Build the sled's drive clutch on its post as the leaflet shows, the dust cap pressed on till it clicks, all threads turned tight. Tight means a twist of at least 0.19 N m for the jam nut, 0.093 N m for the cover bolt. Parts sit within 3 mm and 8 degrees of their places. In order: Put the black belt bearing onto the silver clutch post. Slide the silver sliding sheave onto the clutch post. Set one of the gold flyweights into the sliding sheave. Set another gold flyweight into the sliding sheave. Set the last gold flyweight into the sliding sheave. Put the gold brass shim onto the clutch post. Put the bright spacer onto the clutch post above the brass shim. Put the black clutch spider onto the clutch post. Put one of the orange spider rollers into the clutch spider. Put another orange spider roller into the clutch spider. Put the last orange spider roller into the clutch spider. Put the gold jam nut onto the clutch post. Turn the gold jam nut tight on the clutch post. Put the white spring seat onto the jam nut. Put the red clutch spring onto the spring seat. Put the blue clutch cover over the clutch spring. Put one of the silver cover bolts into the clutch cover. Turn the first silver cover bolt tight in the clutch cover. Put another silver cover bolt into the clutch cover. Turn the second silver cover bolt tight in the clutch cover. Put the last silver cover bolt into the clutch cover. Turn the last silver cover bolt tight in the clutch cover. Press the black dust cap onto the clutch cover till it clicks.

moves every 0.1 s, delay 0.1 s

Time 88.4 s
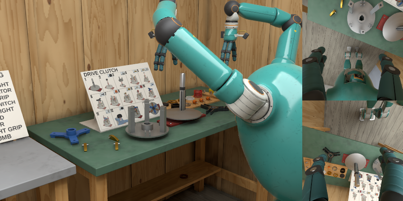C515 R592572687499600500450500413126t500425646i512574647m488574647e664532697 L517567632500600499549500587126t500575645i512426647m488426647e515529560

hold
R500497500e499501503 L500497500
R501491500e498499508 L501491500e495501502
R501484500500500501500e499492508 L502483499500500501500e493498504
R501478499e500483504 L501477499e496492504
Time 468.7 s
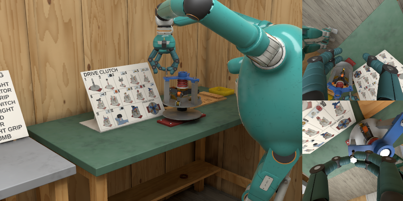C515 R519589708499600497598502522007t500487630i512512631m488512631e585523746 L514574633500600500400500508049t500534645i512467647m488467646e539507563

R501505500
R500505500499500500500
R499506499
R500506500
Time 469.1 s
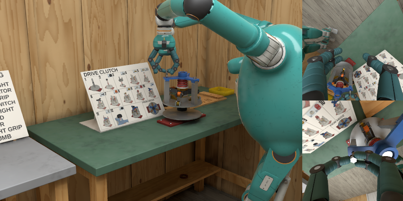C515 R519591708498600496598503522007t500487630i512512631m488512631e585525747 L514574633500600500400500508049t500534645i512467647m488467646e539507563

R500506500
R500506500
R500505500
R500505500
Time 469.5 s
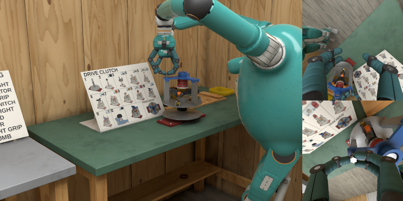C515 R519594708498600495598503522007t500487630i512512631m488512631e585526748 L514574633500600500400500508049t500534645i512467647m488467646e539507563

R500506500
R500506500
R500504500
R500500500
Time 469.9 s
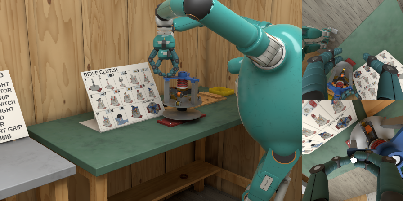C515 R519596708497600496598504522006t500488629i512512630m488510631e584527748 L514574633500600500400500508049t500534645i512467647m488467646e539507563

hold
hold
hold
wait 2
R501500500500510500500
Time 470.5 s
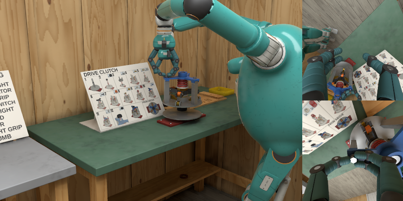C515 R519595708498600496598503522006t500488629i512512630m488510631e584527748 L514574633500600500400500508049t500534645i512467647m488467646e539507563

R501500500500521500500
R501500500500531500500
R501500500500539500500e501491497
R501500501501547500500
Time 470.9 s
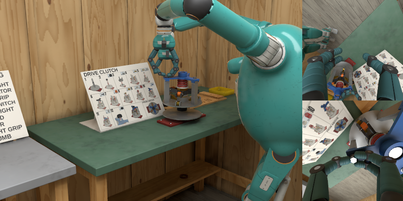C515 R519596708496600496599503486006t500488629i512512630m488510631e585525748 L514574633500600500400500508049t500534645i512467647m488467646e539507563

R502500501501554500500e501489495
R502500500501556500500
R502500500500556500500e500488492
R502500500500557501500
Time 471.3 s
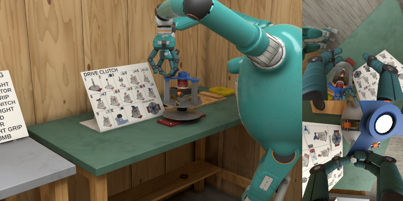C515 R519596709495600501559503419006t500487629i512512630m488510631e585520745 L514574633500600500400500508049t500534645i512467647m488467646e539507563

R503500500501557501500e499489491
R503500499501556500500
R502500499500556500500e497490488
R502500499500556500500
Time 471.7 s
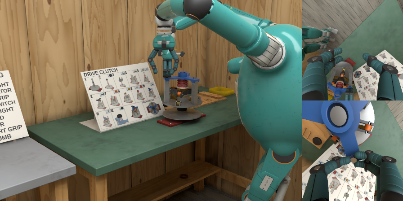C515 R520596709497600504478504403006t500487629i512512630m488510631e584516740 L514574633500600500400500508049t500534645i512467647m488467646e539507563

R502500499501556500500e498491488
R502500499501556500500
R502500499501556501500e499492489
R501500499501556501500
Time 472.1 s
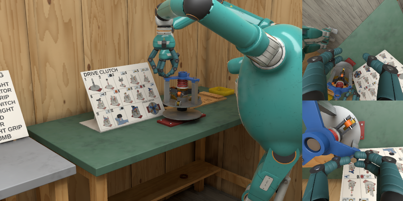C515 R520596709502600505412504453006t500488629i512512630m488510631e583513735 L514574633500600500400500508049t500534645i512467647m488467646e539507563

R501500499500556501500e498492488
R500500499500556500500
R500500499501556500500e499498495
R500500499501556501500
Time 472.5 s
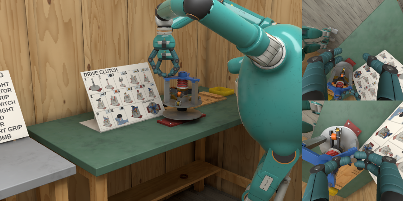C515 R520596708505600502406504535006t500488629i512512630m488510631e582511732 L514574633500600500400500508049t500534645i512467647m488467646e539507563

R499500499501557501500e500501502
R499500499501556500500e501504506
R499500500500556500500
R499500500500556501500e502497501
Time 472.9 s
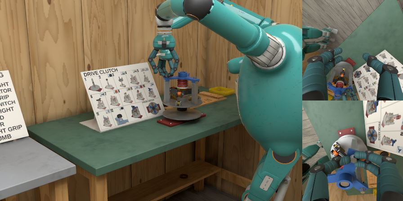C515 R520596708505600498465503594006t500488629i512512630m488510631e583511733 L514574633500600500400500508049t500534645i512467647m488467646e539507563

R499500501501555501500e503498503
R499500501501550500500e502501506
R499500501500544500500t500508495m500494496
R499500501500535500500t500505497i500495498m500497497
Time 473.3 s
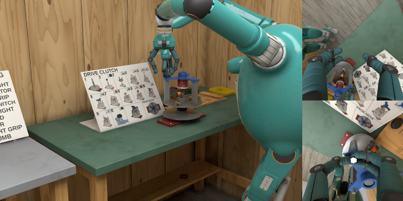C515 R519596708502600495542503591006t500488629i512512630m488510631e584510734 L514574633500600500400500508049t500534645i512467647m488467646e538508563

R500500501501525500500t500500499i500500499m500502499
R500500501501514500500t500496500i500503500m500505500
Rt500495500i500504500m500505500
Ri500505501m500505500
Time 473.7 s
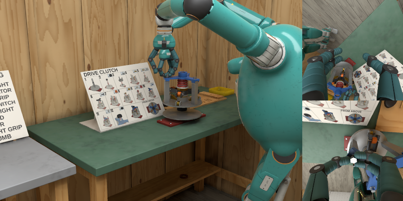C515 R519596708501600496568503573010t500486629i512513630m488513630e584509733 L514574633500600500400500508049t500534645i512467647m488467646e539508563

Ri500502500m500502500
R500500499500498500500i500502500m500502500
R500500499500490500500i500501500m500501500
R500499500500480500500
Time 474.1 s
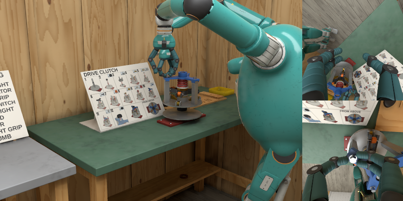C515 R519596708501600496566503575016t500483629i512516630m488516631e584509734 L514574633500600500400500508049t500534645i512467647m488467646e539508563

R500499500501470500500
R501499499502461501500e499504502
R502499499502453501500
R501499499501447501500e501505507
